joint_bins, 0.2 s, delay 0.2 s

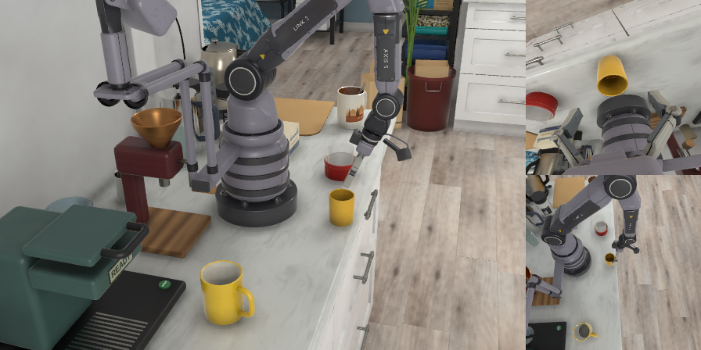R joints 3 42 134 -2 25 0, 236 -16 123, -37 1 -93, -3 -100 0, 92. Camera 451 -1235 776, -29 84 -46, 95 31 -4

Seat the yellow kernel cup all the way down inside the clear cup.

128 140 131 126 113 130 228
